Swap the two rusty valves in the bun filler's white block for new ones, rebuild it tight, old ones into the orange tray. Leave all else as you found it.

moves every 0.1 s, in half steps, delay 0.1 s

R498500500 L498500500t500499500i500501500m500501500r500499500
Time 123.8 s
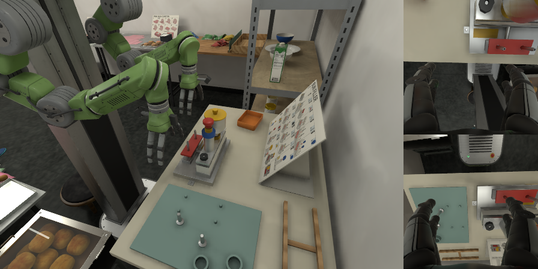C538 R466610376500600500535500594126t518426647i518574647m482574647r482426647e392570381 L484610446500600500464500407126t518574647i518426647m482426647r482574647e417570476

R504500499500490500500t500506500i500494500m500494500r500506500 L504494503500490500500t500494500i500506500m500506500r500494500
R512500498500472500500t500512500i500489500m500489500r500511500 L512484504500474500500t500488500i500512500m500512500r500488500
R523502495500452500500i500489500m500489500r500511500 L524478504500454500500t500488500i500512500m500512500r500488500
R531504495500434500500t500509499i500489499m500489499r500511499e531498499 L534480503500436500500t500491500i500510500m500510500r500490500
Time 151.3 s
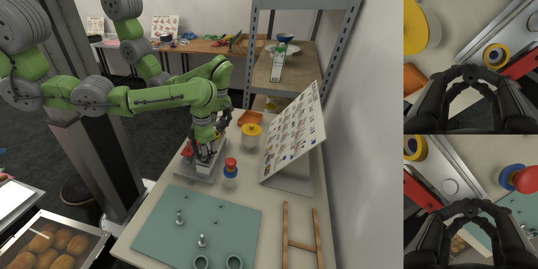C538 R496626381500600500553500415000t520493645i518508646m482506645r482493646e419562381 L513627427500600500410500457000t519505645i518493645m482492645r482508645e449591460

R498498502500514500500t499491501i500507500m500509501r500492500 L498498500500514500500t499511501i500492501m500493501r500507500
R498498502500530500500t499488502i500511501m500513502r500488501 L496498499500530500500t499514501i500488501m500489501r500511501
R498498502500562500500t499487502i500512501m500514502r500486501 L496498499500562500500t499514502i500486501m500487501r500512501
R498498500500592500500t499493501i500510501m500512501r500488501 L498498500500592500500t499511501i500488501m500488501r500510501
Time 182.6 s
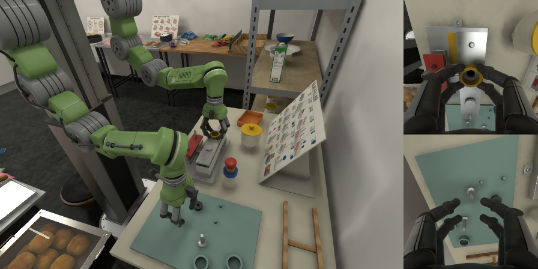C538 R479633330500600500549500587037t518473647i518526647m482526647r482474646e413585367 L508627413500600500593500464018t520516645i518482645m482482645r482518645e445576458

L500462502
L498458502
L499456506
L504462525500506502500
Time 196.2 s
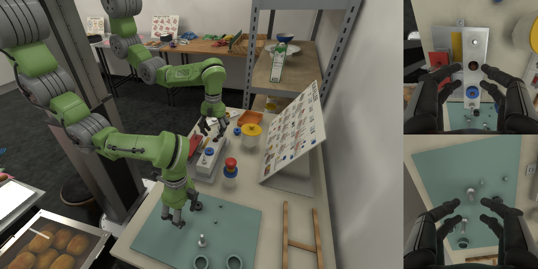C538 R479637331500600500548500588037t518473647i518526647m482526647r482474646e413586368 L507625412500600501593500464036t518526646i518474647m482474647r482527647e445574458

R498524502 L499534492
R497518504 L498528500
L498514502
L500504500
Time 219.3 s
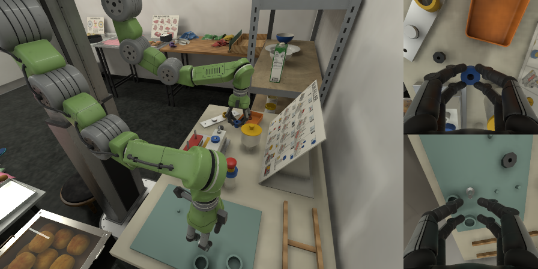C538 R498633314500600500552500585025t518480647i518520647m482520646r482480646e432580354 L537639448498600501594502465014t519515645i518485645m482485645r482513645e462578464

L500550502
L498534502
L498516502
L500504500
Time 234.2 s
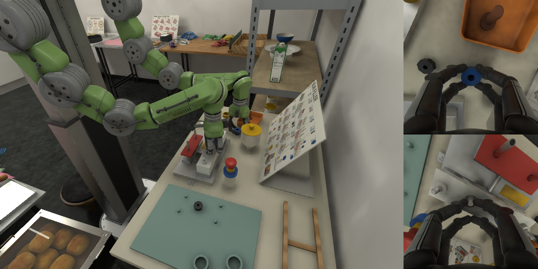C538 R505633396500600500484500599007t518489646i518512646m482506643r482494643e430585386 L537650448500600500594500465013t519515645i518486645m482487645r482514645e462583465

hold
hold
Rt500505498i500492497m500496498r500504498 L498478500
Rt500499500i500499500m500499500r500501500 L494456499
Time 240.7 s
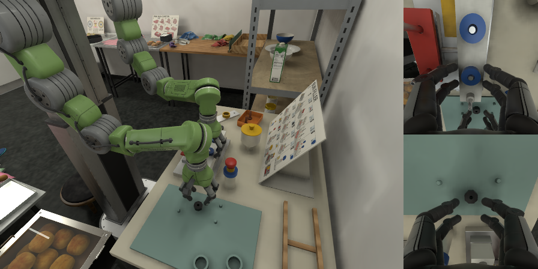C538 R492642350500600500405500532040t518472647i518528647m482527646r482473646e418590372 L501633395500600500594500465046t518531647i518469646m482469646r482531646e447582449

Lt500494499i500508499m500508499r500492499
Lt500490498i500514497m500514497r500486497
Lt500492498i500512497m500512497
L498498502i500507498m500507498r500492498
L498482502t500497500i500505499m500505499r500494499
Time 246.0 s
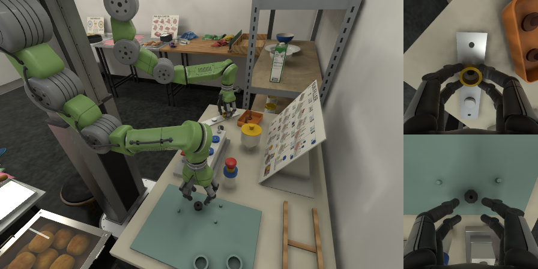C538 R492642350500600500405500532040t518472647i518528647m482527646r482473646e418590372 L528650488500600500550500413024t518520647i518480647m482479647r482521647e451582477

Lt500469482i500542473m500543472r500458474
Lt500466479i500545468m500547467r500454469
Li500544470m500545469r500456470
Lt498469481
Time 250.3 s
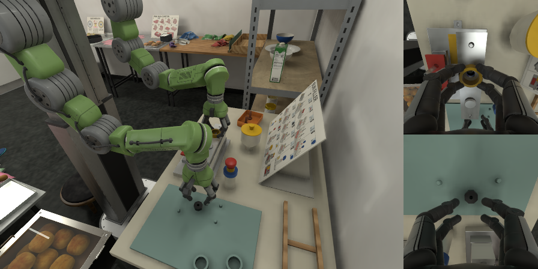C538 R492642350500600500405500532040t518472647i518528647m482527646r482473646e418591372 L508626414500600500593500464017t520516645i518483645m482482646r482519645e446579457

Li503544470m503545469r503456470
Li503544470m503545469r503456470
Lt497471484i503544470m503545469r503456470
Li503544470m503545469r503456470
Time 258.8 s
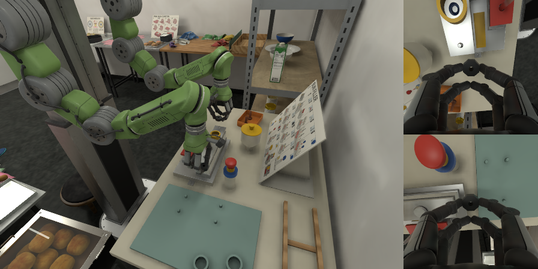C538 R492623368501600500468500405025t518480646i518520646m482507642r482493642e419585377 L515623441500600500409500541024t519520646i518480646m482493642r482506642e446586465

R498478538502406500500 L483480463498408500500
R499488532502420500500 L484492469498422500500
R498498524500438500500 L489500478500438500500
R498512516500462500500 L492512487500460500500
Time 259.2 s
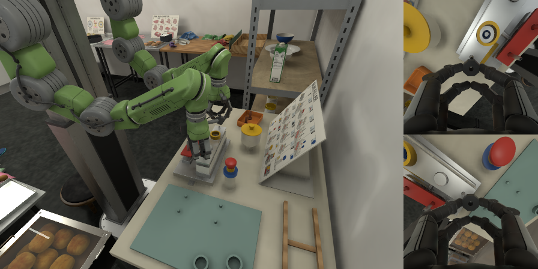C538 R492619377500600500535500406025t518480646i518520646m482507642r482493642e418577380 L512619433500600500403500475024t519520646i518480646m482493642r482506642e446584463

R498520510502480498500 L495520493498480500500
R499514504 L498516498
R500504500 L500504500500498500500
hold
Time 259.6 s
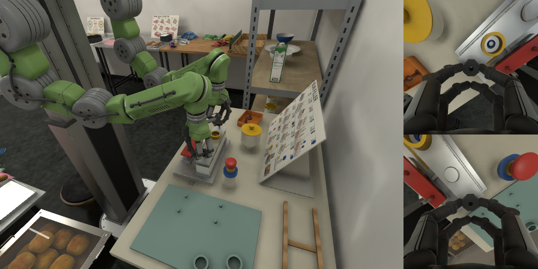C538 R492622379500600500553500415025t518480646i518520646m482507642r482493642e416572380 L511622431500600500410500457024t519520646i518480646m482493642r482506642e446587462

L496498499
hold
hold
hold
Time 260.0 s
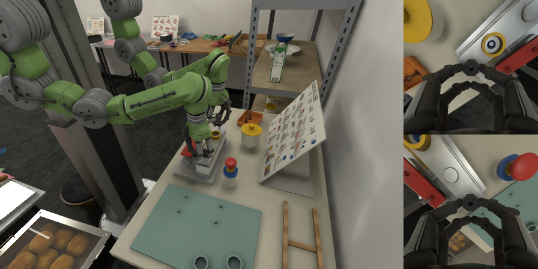C538 R492622379500600501552500415025t518480646i518520646m482507642r482493642e416572380 L511622431500600500410500457024t519520646i518480646m482493642r482506642e446587462

R496500499
hold
hold
hold
R500500502e502492500 L498502502
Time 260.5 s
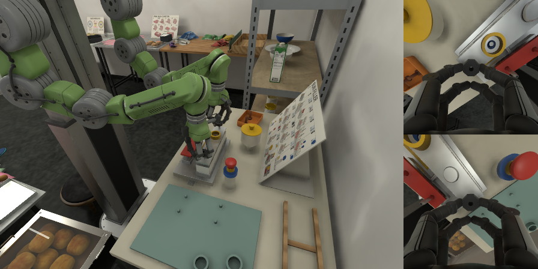C538 R492622379500600501552500415025t518480646i518520646m482507642r482493642e416572380 L511622431500600500410500457024t519520646i518480646m482493642r482506642e446587462

R499504504e504492501 L500506502
R500510502 L500508500
R498514500 L498512500
R498514500 L498512500
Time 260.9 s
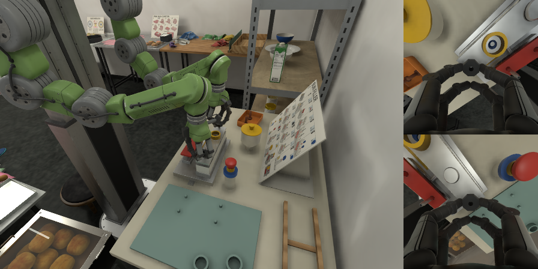C538 R492623379500600500552500415025t518480646i518520646m482507642r482493642e416572380 L512624431500600500410500457024t519520646i518480646m482493642r482506642e446588462

R498514502 L498512502
hold
R498500502498506500500 L498500500500506500500
R495500505498536500500 L504500503500538500500
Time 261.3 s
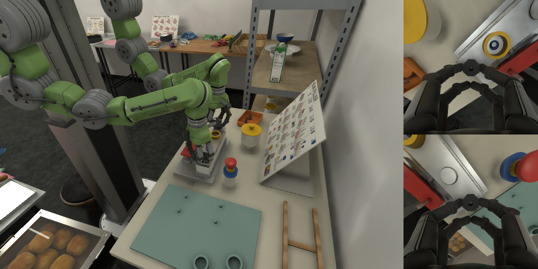C538 R492626379500600500552500415025t518480646i518520646m482507642r482493642e416573380 L512626431500600500410500457024t519520646i518480646m482493642r482506642e446589463

R495500509500570500500 L510500503500572500500
R496500512500586500500 L512500502500588500500
R498500514500588500500 L512500500500592500500
R500500512500588500500 L511500496500592500500
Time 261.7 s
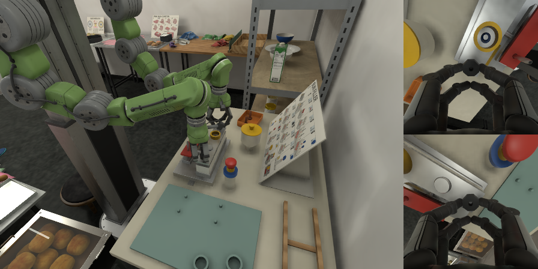C538 R492626381500600500511500401024t518480646i518520646m482507642r482493642e415575381 L514626432500600500400500500024t519520646i518480646m482493642r482506642e447588462

R502500512500590500500 L511500494500592500500
R504498511500590500500 L509500493500592500500
R505500509500588500500 L507500491500592500500
R507500507500588500500 L506500489500592500500
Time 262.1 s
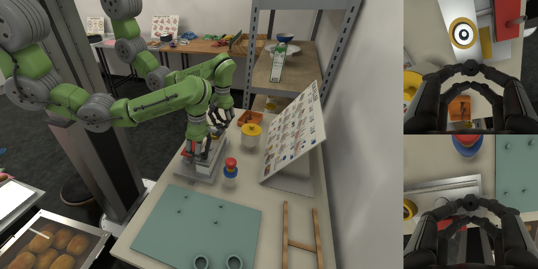C538 R492626384500600500447500415025t518480646i518520646m482507642r482493642e417577382 L516626431500600500423500564024t519520646i518480647m482493642r482506642e449585461

R509500507500590500500 L504500486500590500500
R509500505500590500500 L500500486500590498500
R510500502500588500500 L498500486498592498500
R510500500500588500500 L496500485498592500500
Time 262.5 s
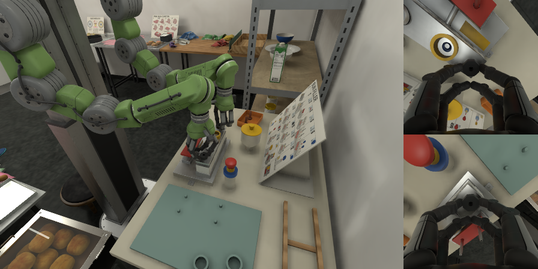C538 R495626385500600500406500466024t518480646i518520646m482507642r482493642e419579382 L518626428500600501481499598024t519520646i518480646m482493642r482506642e451583460

R510500498500582500500 L494500487500586500500
R504500499500552500500 L495500493500554500500
L496500497
L496500499
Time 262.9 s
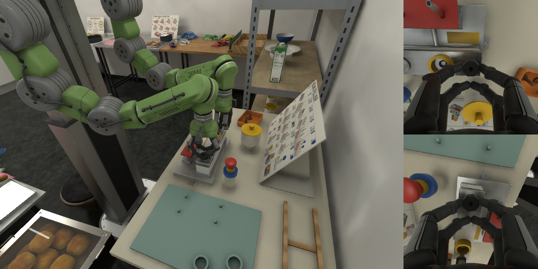C538 R497626386500600500402500521024t518480646i518520646m482507642r482493642e422581382 L518626425500600500538500592024t519520646i518480647m482493642r482506642e451581460

R496500499500500500500
hold
Rt500508498i500487496m500499500r500502500 Lt500490497i500513496m500503499r500497499
R496496499t500503499i500495499r500501500 Lt500497499i500505499m500501500r500499500
R496494499500496500500t500499500i500501500m500501500r500499500 L498496502500496500500t500501500i500499500m500499500r500501500
R494490499500484500500i500502500m500501500r500498500 L495492503500484500500t500501500i500499500r500501500
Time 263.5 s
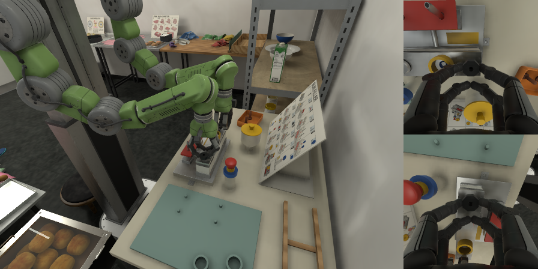C538 R497626386500600500402500522025t518479646i518520646m482507642r482493642e422581382 L518626425500600500539500592025t519520646i518480647m482493642r482507642e450581460

R493486495500468498500t500499500i500502500m500502500r500498500 L493488507500468500500t500502500i500498500m500498500r500502500
R491484491500442498500t500498500i500502500m500503500r500497500 L489484508500440498500t500502500i500498500m500497500r500503500
R490486488500416500500t500496500i500504500m500504500r500496500 L486484510500412498500t500505500i500495500m500492501r500508501
R494492485500404500500t500497500m500507501r500493501 L485492508500400500500i500497500m500487503r500513503
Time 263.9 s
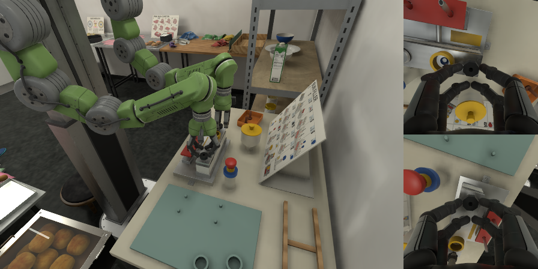C538 R496624384500600500400500497030t518477646i518523647m482509642r482491642e421579382 L517624426500600500514500599030t519523647i518477647m482491642r482508643e450581460

R498496486500402500500t500499500i500502500m500511503r500489503 L486496502500400502500t500502500m500487503r500513503
R502498488500402500500m500511504r500489504 L488498498500400502500t500499500m500490503r500510503
R503500492500402500500m500510503r500491503 L492500497500398500500m500494502r500506502
R500500498500404500500m500506502r500494502e502494498 L494500499502398500500e500502498
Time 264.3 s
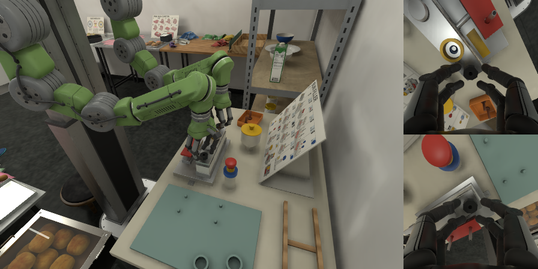C538 R496623382500600500428500431035t518475647i518526647m482519645r482481645e420576381 L514623427500600500443500582036t519526647i518474647m482478645r482522646e448584461

R498498500500402500500m500504501e498488500 L496498499500400500500
R498498502500402498500 L498498500500400500500m500499500r500501500
R496498501500402498500 L498498502500400500500r500501500
R498498500500402500500r500499500 L498498500500400500500
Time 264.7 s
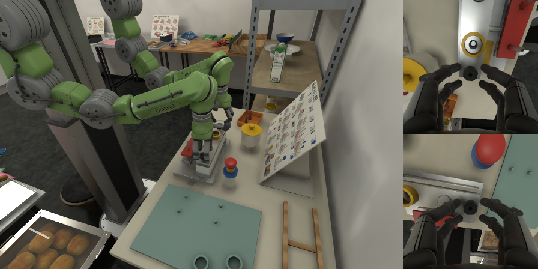C538 R496623381500600500502500400035t518475647i518526647m482525647r482476646e419572381 L513623427499600500400499510035t519525647i518474647m482475647r482525647e449586460

R498500500500410500500 L498500500500406500500
R498500500500444500500 L498498500500440500500
R498498500500480500500
L498498502500498498500
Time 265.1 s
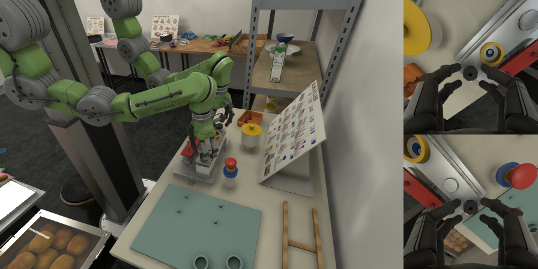C538 R496623381500600500552500415035t518475647i518526647m482525647r482475646e419571381 L513623427499600500410499457035t519525647i518474647m482475647r482525647e449588460

Le498486500
Le500486500
Le500486498
Le502488500
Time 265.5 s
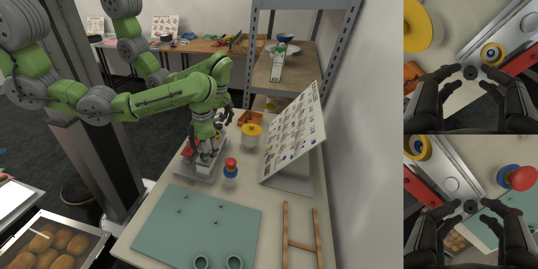C538 R496623381500600500553500415035t518475647i518526647m482525647r482475646e419571381 L513623427500600500410500457035t519525647i518474647m482475647r482525647e449588460

Le502488500
Rt500503500i500497500m500497500r500502500e504512501 Lt500497500i500504500m500503500r500497500
R498504500t500505500i500495500m500495500r500505500 L498504500t500495500i500506500m500505500r500495500
R498510500i500495500 L498510500t500495500r500495500
R498512502t500505500i500495500m500495500r500505500 L498510500t500495500i500506500m500505500r500495500
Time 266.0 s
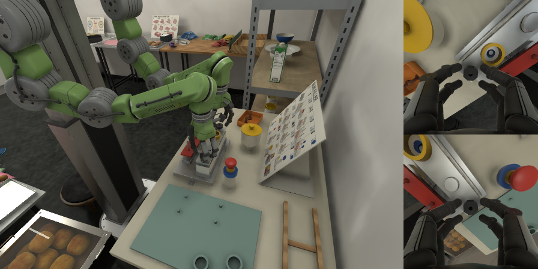C538 R496623381500600500552500415031t518477647i518524647m482523647r482476646e419572381 L513624427500600500410500457030t519523647i518477647m482477647r482523647e449588460

R498512502t500505500i500495500m500495500r500505500 L498510500t500495500i500506500m500505500r500495500
Rt500505500i500495500m500495500r500505500 L498506500t500495500i500506500m500505500r500495500
Rt500505500i500495500m500495500r500505500 Lt500495500i500506500m500505500r500495500
Rt500505500i500495500m500495500r500505500 Lt500495500i500506500m500505500r500495500
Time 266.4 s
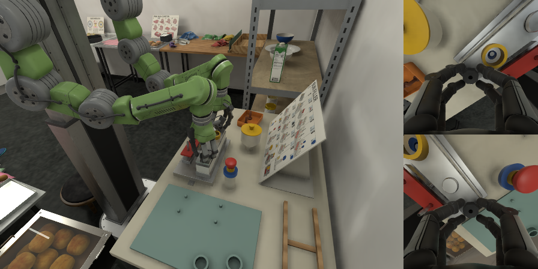C538 R496626381500600500552500415019t518484647i518518647m482517647r482482646e419573381 L513626427500600500410500457017t519517647i518484647m482483647r482517647e449589460

Rt500505500i500495500m500495500r500505500 Lt500495500i500506500m500505500r500495500
R498500500t501500500i500495500m500495500r500505500 Lt500495500i500506500m500505500r500495500
Ri500494500m500495500r500505500 Lt500499500i500501499m500505500r500495500
Ri500499500m500500499r500505500 Lt500498499i500504498m500502499r500498499
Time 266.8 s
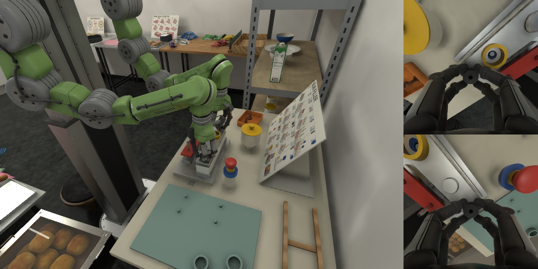C538 R496626381500600500552500415010t518487647i518513647m482513647r482488647e419573381 L513626427500600500410500457008t519512647i518488648m482487647r482512647e449589460

R498500500500508500500t500505499i500494498m500495498r500505498 L498500502500508500500t500493497i500511495m500509496r500491496
R498500502500546500500t500511496i500487494m500488494r500512494 L498500502500546500500t500489495i500518492m500515493r500486493
R498500502500586500500t500515494i500480490m500480491r500519490 L498498500500586500500
R498498500500606500500m500480490 L498498500500606500500t499490496i500518492r500486494
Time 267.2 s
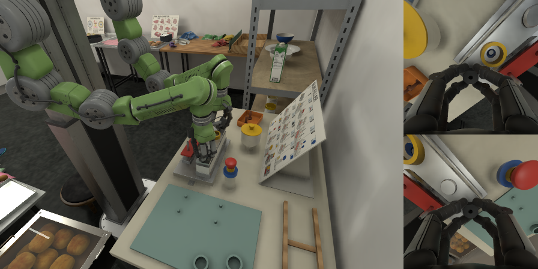C538 R496626381500600500540500408007t519488647i518511647m482511646r482490646e420574381 L513626427500600500404500470005t519510646i518489647m482489646r482511646e448589461

R498496500500610500500t499512494m500483492 L496498499500608500500t499489495i500519491m500515493r500484492
R498496502500610498500t499510495i500483492m500484492r500516492 L496498499500608500500t499488494i500521490m500517492r500482491
R498496502498608500500 L498498502500610500500t499487494m500518491r500481491
R498496500498608500500 L498498500500610500500
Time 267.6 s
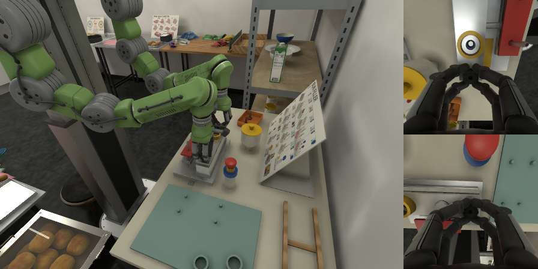C538 R496626381500600500461500408000t520493645i518508645m482507645r482493645e420577381 L513626427500600500412500548004t519510646i518490647m482490646r482510646e448587461

R498496500500610500500 L498498500500610500500
R498496500500610500500 L496496501500610500500
R498496500500610500500 L496496501500608500500
R498494500498610500500 L498498500500608500500
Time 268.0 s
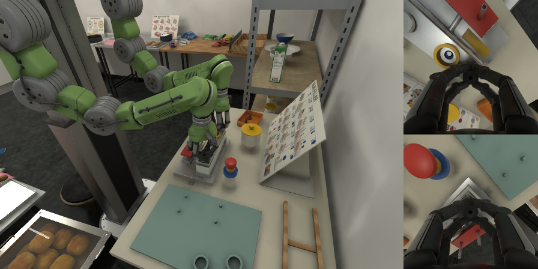C538 R496626381499600500406500466000t520493645i518507645m482506645r482493645e420580381 L513626427500600500476500597003t519509646i518490647m482490646r482510646e447585461

R498494500498610500500 L496496499500610500500
R498496500498608500500 L496496501500610498500
R498496500500608500500 L498498502500610498500
R498494498500610500500 L498496502500608500500
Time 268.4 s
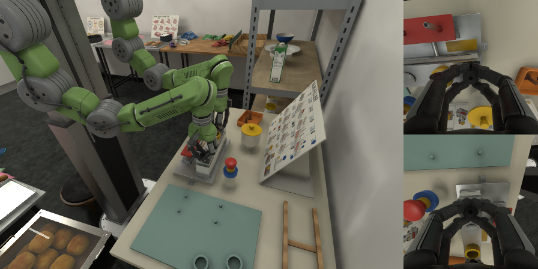C538 R496626382500600500411500546000t520493645i518507645m482506645r482493645e421583381 L513626427500600500555500583003t519509646i518490647m482490646r482510646e446582461

R498496498498610500500 L498496500500608500500
R498496498498610500500 L498496500500610500500
R496494499500608500500 L496496501500610500500
R496494497500610500500 L498496502500610500500
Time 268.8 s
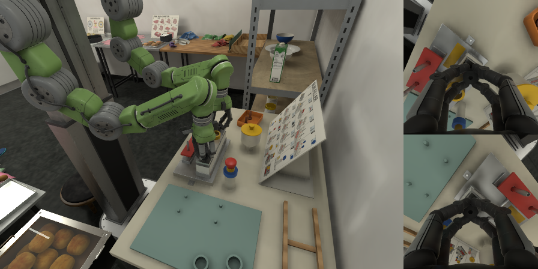C538 R496626382500600500473500596000t520493645i518507646m482506645r482493645e422585381 L513626427499600500599501517003t519509646i518490647m482490646r482510646e446579462

R496496497500610500500 L496496501500608498500
R496494499498610500500 L496496501498610498500
R496494499498610500500 L498496500498610500500
R496496499500608500500 L498496500500608500500
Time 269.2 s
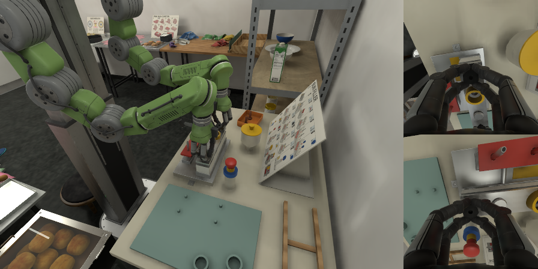C538 R496626381500600500553500585000t520494645i518507646m482507645r482493645e422587381 L513627427500600500579500439003t519509646i518490647m482490646r482510646e445576462

R496494499500608500500 L498496500500610500500
R496494499500610500500 L498496500500610500500e500474500
R496494499500610500500 L496496501498610500500
R496494501500608500500 L496496499498608500500
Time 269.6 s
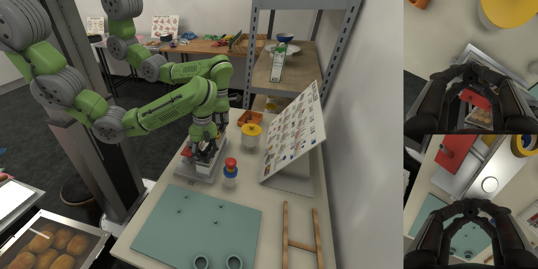C538 R496626381500600500598500519000t520494645i518507646m482506645r482493645e423589381 L513627427500600501509501400003t519509646i518490647m482490646r482510646e445572462

R496494501500610500500 L498496500500608500500
R496494501500610498500 L496496499500610500500
R496494501498602498500 L496496499500602500500
R496494501500564500500 L496496501500564500500
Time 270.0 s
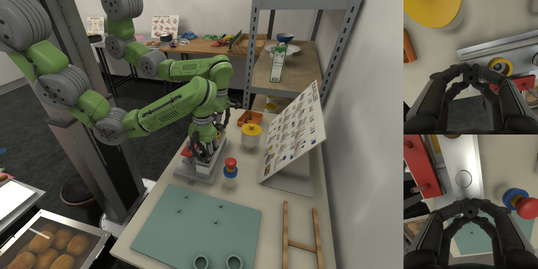C538 R496626381500600500581500441000t520494645i518507646m482506645r482493645e423590381 L513627427500600500433500426003t519509646i518490647m482490646r482510646e445568462

hold
Lt499490496i500518492m500514494r500484493
Lt499491496i501516493m501512495r501486494
L496496499500500500500t499492496i501515493m501511495r501487494
Lt499491496
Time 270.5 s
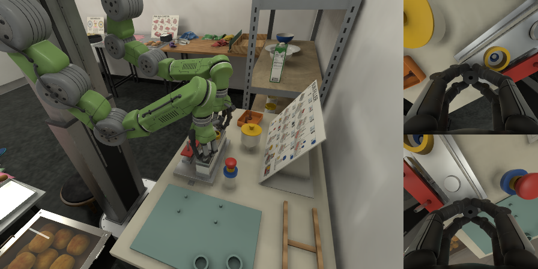C538 R496626381500600500561500421000t520494645i518507646m482506645r482493645e423590381 L513627427500600500415500448004t519510646i518490647m482490646r482510646e444567463

Rt499508496i500485492m500487493r500514493 Lt500496498i500508497m500506498r500493497
Rt499500499i500496497m500497498r500504497 Lt500500501i500501500m500501500r500499500
R498494502500492500500t499490501i500508500m500509501r500492500 L498496502500492500500t500501500i500499500m500499500r500501500
R498494502500480500500t499487502i500512501m500513502r500488502 L498496502500480500500t500502500i500499500m500499500r500502500
R498494502500456500500t499487502i500512501m500514502r500487502 L496498499500456500500t500502499i500498499m500498499r500502499
R496498501500422500500t499490502i500509501m500512502r500490502 L496498499500424500500t500502499i500497499m500498499r500503499
